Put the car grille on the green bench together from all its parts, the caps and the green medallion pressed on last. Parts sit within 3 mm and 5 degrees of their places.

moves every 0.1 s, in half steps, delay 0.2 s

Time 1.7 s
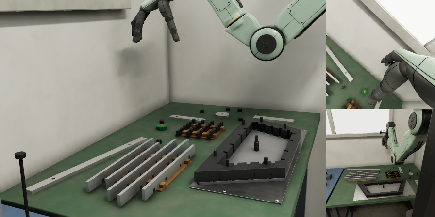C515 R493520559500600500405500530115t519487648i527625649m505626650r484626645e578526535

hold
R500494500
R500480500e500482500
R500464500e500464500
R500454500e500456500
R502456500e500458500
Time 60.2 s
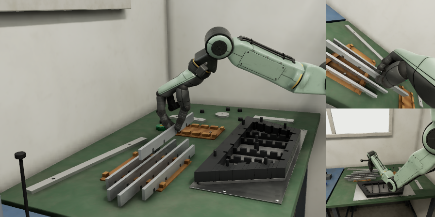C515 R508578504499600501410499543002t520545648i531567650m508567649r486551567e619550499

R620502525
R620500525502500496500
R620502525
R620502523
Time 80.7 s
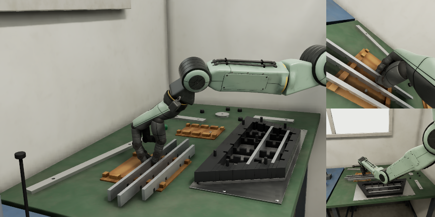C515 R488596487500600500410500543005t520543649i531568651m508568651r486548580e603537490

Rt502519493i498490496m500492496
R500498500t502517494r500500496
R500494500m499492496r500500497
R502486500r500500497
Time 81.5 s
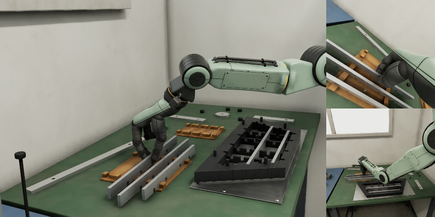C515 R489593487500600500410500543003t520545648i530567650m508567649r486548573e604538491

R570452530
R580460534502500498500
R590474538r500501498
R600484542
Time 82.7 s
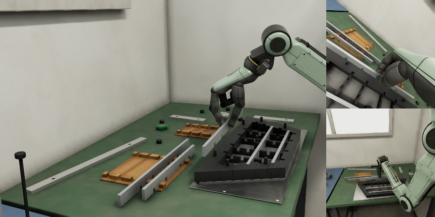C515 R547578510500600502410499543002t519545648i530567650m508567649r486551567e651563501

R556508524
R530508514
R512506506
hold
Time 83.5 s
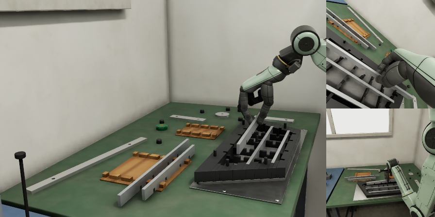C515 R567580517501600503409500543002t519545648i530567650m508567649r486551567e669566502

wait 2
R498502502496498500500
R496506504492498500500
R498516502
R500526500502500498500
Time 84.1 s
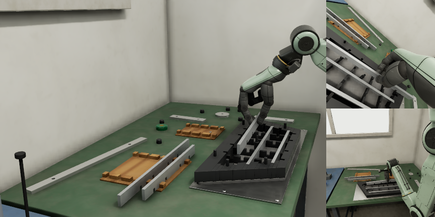C515 R566580517502600502409501542002t519545648i530567650m508567649r486551567e669566502

R500528498
R500526498
R500516496502498500500
R498506496500494500500
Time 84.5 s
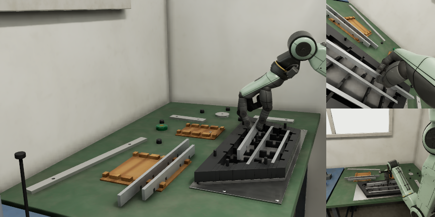C515 R566585518503600501409502542002t519545648i530567650m508567649r486551567e670566502

R496500492
R494500488500498500500
R492500484
R492498486
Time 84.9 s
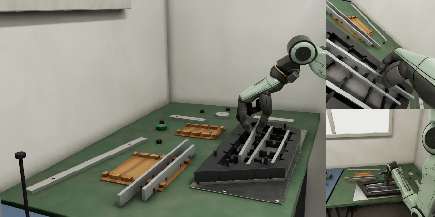C515 R566587517503600501408502539002t519545648i530567650m508567649r486551567e671566501

R492500486
R492502488498500502500
R492502492498500506500
R496504494498500508500
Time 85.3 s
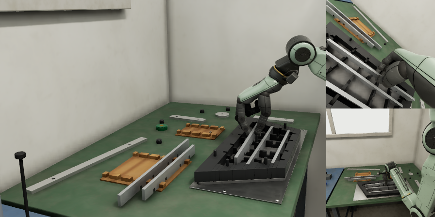C515 R564587513503600502408502539003t520545648i530567650m508567649r486551567e669566501

R502506498498502510500
R504508498498506510500
R504508498498504508500
R502506498498502504500
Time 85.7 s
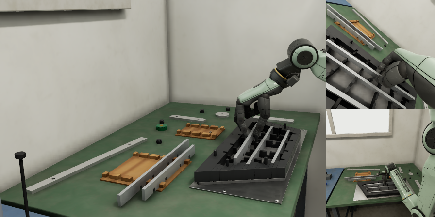C515 R563588512498600500408498540002t519545648i530567650m508567649r486551567e672566501

R502504498
R504506498498500500500
R504506498496500498500
R502504500496500496500
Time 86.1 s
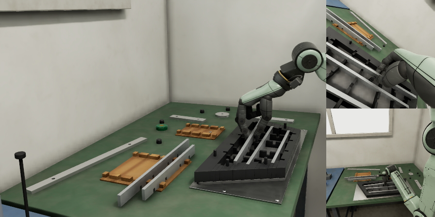C515 R563589512494600499409495542002t519546648i530567650m508567649r486551567e676566501

R498502502496500492500
R494500504496500490500
hold
R498500502500500498500
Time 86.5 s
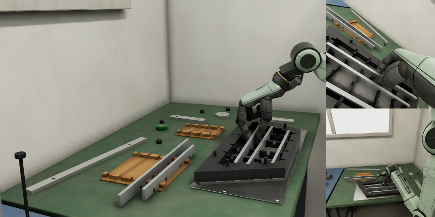C515 R564590512497600497409499542002t519545648i530567650m508567649r486551567e674566501

hold
hold
R498500500t501513496i499493498m499495498r500501500
R498502500t500504499i500498500m500498500
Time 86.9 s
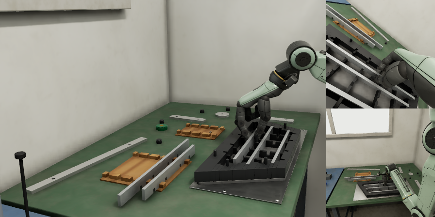C515 R563590512500600496409502542003t519545648i530567650m508567649r486551567e672566501

Rt500499500i500501500m500501500r500499500
Rr500499500
Ri500501499m500501499
Rt500500499i500501500m500501500
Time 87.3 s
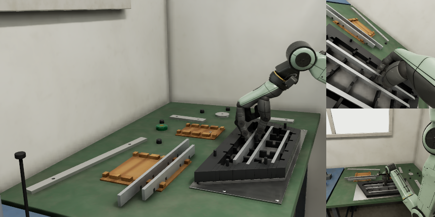C515 R563590512500600496409502542005t519544649i531568650m508568650r486551567e672566501

R500498500t500498499i500503500m500503500
R500494500t500497499i500504500m500503500
R500490500
R500484500t500498500m500502500r500499505
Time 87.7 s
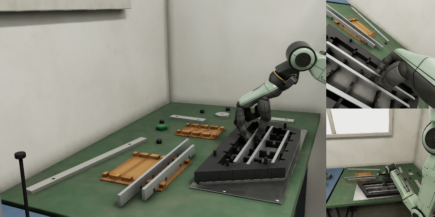C515 R563590512500600496409502542008t519542648i531569650m508569649r486551567e672566501

R502470496t500499501r500499506
R502458486i500501500m500502501r500499506
R494454470r500499507
R482456454502500498500r500499506
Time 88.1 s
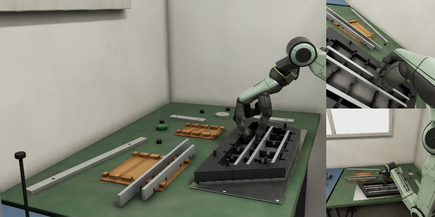C515 R563586512500600496409502542014t519539648i531572650m508572649r486550571e670566501

R458468440
R436482434502502500500r500500502
R414492438502502500500r500500501
R398498447502500500500
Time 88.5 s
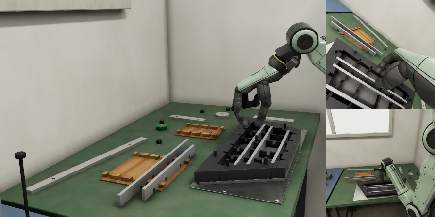C515 R559577503500600497409501542015t519539649i531573650m508573650r486548578e661565500

R390500457
R388500463
R388502467500500502500
R390506469
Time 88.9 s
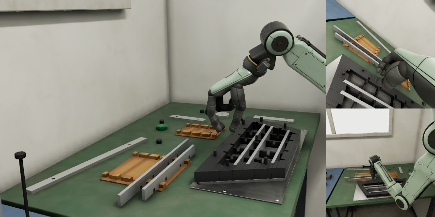C515 R537576491501600499410501543015t519539649i531573650m508573650r486548579e640560495

R396516471
R404528474500500504500
R414538480
R426546484
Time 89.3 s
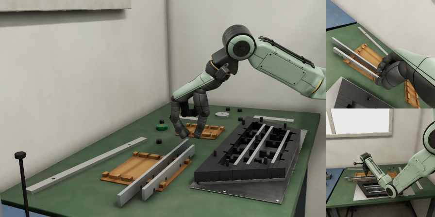C515 R513578484502600499410502543015t519539649i531573650m508573650r486548579e620551491

R446540488
R464528494
R482516498500500502500
hold
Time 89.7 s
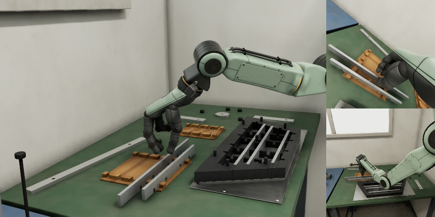C515 R497587479501600500410501543015t519539649i531573650m508573650r486548579e609542488

hold
R502500502500500502500
R500500502
hold
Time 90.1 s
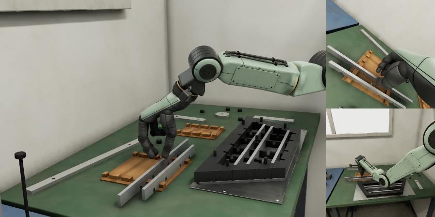C515 R495589479500600500410501543015t519539649i531573650m508573650r486548579e607541487

hold
hold
R500512502
R500522502
R500526502
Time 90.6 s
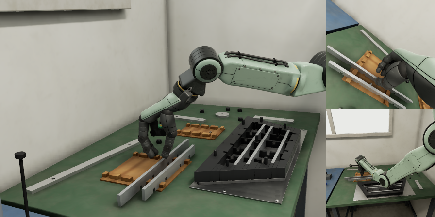C515 R494589479500600500410500543015t519539649i531573650m508573650r486548579e608541488

R498522500
R500518500
R500512500t501502500i500499500m500498500
R502508500t501506500i500496500m500495500
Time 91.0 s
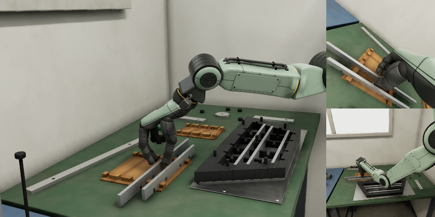C515 R494594480500600500410500543015t519539649i531573650m508573650r486548579e608541488

R500504500m500495500
R500502500t500505500i500496500m500495500
R500500500t500505500i500496500m500495500
Rt500500499i500496500m500499499
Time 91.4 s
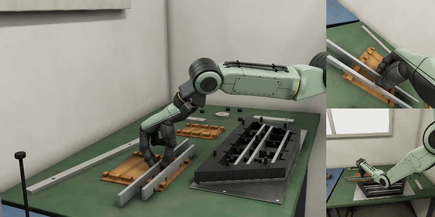C515 R494596479500600500410500543008t520543649i531570650m508569650r486548579e608542488

Rt500500499i500495500m500500499
Rt500509497i499498499m500496498
Rt501517495i499496498m500492497r500500497
Rt502522493i498494497m499491496r500500496
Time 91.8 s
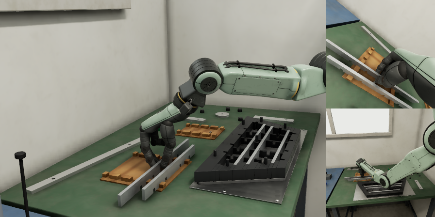C515 R494596479500600500410500543006t520542649i531567650m508568650r486548579e608542488

R500494500t502519494i499492497m499490496
R502486502r500500497
R510472506r500500497
R524460514i498492497m499490495r500500497
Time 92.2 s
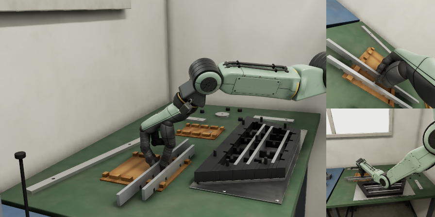C515 R494596479500600500410500543002t520546648i531568650m508567650r486548576e608542488

R544450526r500501497
R560446536502500498500r500501497
R574452544
R584462550r500501497
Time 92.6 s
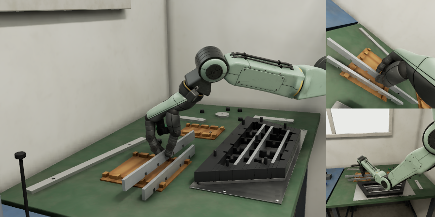C515 R500587483499600500410499543002t520545649i531568650m508567650r486549572e613545490

R594476558502498498500
R600488562
R604496563r500502498
R606500561502500496500
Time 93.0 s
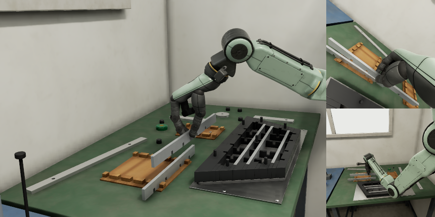C515 R518579493499600501409499542002t520545649i531568650m508567650r486550569e626554495

R604502561
R602502561
R590504554502498498500
R572506544
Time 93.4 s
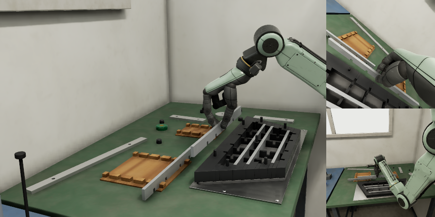C515 R541578507500600502409499542002t520545649i531568650m508567650r486552567e646562500

R546508528
R524508514
R510506506
hold
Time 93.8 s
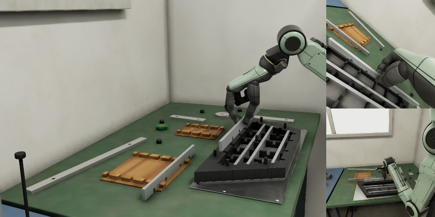C515 R557579516500600502409499541002t520545649i530568650m508567650r486552567e660565502

hold
R500498500500500498500
hold
hold
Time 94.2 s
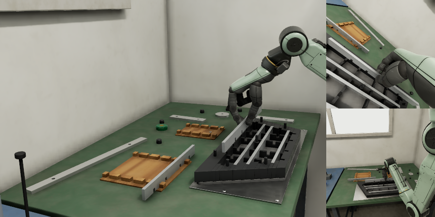C515 R558580517501600503409499541002t520545649i530568650m508567650r486552567e662565502

hold
R502500500504496504500
R502502498506492506500
R502512496504494504500
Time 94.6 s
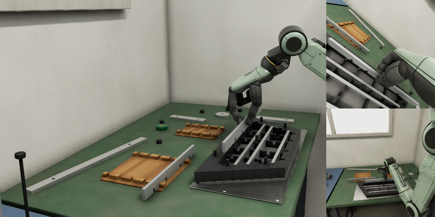C515 R558580517501600503409500541002t520545649i530568650m508567650r486552567e661565502

R500524498504498500500
R500530500
R500526498502498500500
R500516498
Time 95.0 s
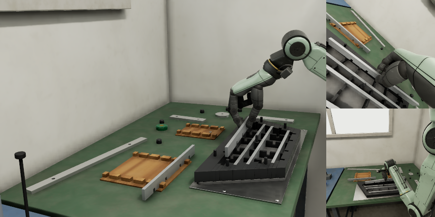C515 R558583516499600507407497537002t520545649i530568650m508567650r486552567e665565502

R498506496500498500500
R496502492500496500500
R494500488
R494500486
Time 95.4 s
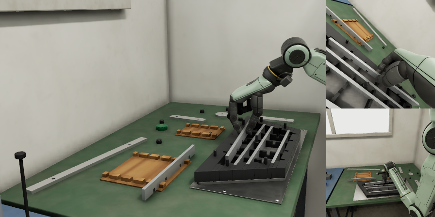C515 R558587516499600507407496536002t520545649i531568650m508567650r486552567e667566502

R494498484500502500500
R492498484498502500500t501517494m499490495
R490500488498500502500
R492502492498500506500
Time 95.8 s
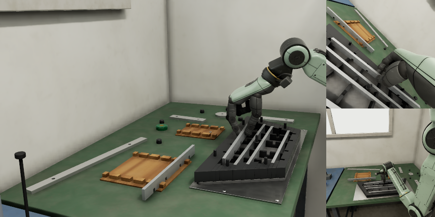C515 R557587513499600508407496535002t520545649i531568650m508566650r486552567e665566501

R498504494500500508500
R502506496500502510500
R504506498498506510500
R504506500
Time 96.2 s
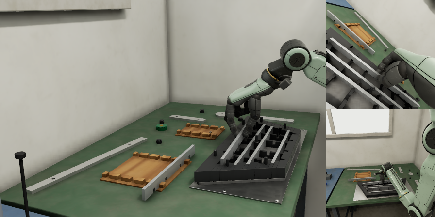C515 R555587511496600507407493536002t520545649i530568650m508566650r486552567e666566501

R502504500498502504500
R502504498
R504502498498500500500
R502502500498500498500
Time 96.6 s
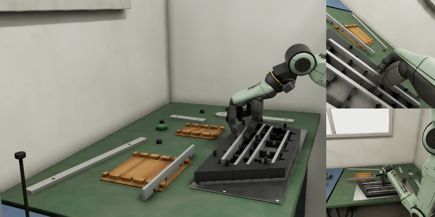C515 R555588511491599506408489538002t519545649i530568650m507567650r486552567e670566501

R500502500496500496500
R498502502496500492500
R496500502496500490500
R496500502
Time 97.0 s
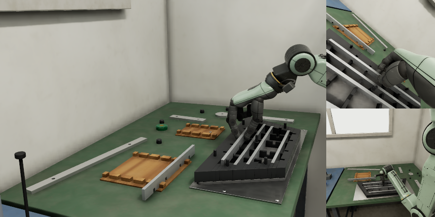C515 R556589511492600504408491539002t519545649i530568650m507567650r486552567e670566501

R498498502500500498500
hold
hold
hold
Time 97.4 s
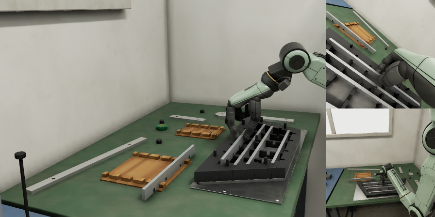C515 R555589511497600502408496539002t520545649i530568650m507566650r486552567e667566501

R500502500t500509497i499496498m500495497
R500504500t500501500i500499500m500499500
Rt500499500i500501500m500501500
Ri500501500
